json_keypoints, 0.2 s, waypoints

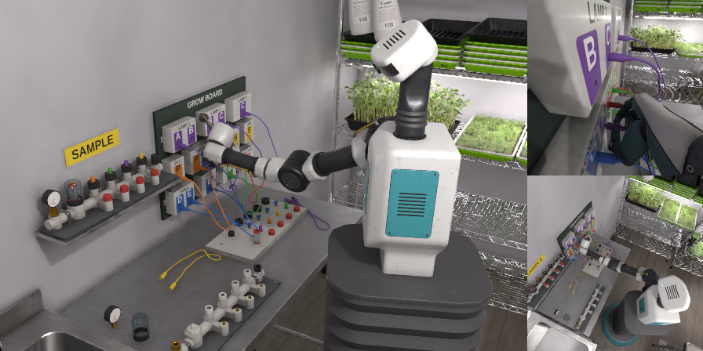R 552 -670 218, 48 -29 -83, -52 -85 0, 0, tips 15 35 107, 18 56 109, 7 45 63, -10 43 56, -23 42 51. Base. Camera 150 1141 975, 12 -91 -40, -99 -13 0
{"arm": {"points": [494.9, -634.9, 317.2, 557.6, -661.4, 217.8, 547.1, -678.5, 217.7], "thumb": [14.7, 35.4, 106.8], "index": [18.4, 56.0, 108.6], "middle": [6.5, 44.8, 62.6], "ring": [-10.1, 43.4, 55.9], "little": [-22.6, 42.4, 51.0]}, "base": [0.0, 0.0, 0.000]}

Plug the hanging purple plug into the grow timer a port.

{"arm": {"points": [496.6, -633.5, 319.6, 560.2, -661.8, 221.4, 549.5, -678.7, 221.4], "thumb": [21.2, 60.0, 89.4], "index": [24.7, 32.6, 90.3], "middle": [6.5, 44.8, 62.7], "ring": [-10.2, 43.4, 55.9], "little": [-22.3, 42.4, 51.0]}}
